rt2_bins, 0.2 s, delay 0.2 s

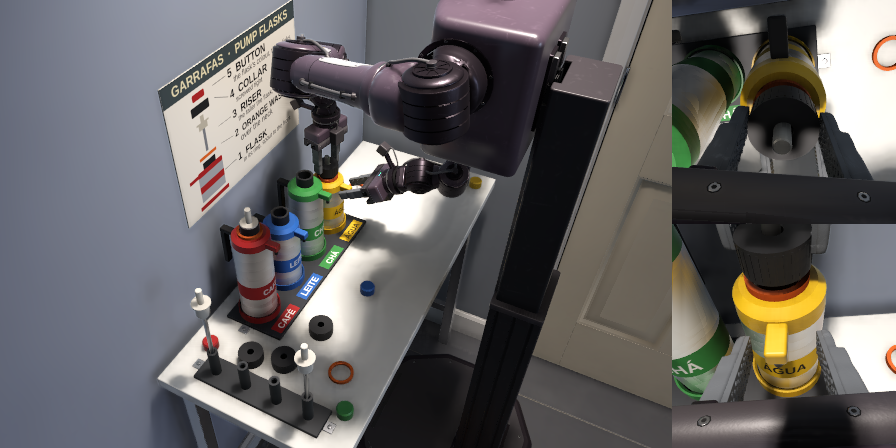R 374 -116 150, 88 2 -48, 2 -100 0, 50. L 439 -114 208, 0 0 -100, -21 -98 0, 54. Base. Camera -156 964 1111, 35 -66 -67, -89 -47 0

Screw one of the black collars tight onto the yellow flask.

0 128 127 128 128 128 128 244 128 128 128 128 128 128 154 128 128 128
